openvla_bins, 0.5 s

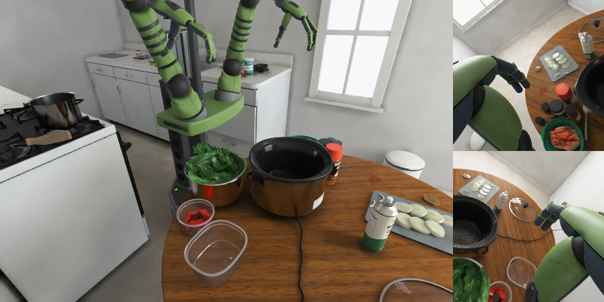R -115 -254 696, 4 85 52, 81 28 -52, 118, tips 15 -50 124, 23 134 127, 6 133 127. L 253 -405 948, 4 85 52, -81 -28 52, 118, tips 15 27 141, 23 -110 144, 6 -110 144. Camera 1430, -4 -86 -52

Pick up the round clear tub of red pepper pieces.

131 172 136 139 116 112 255 128 138 137 128 118 136 128 119 136 128 128 128 128 128 128 255 128 128 128 128 128 128 128 128 128
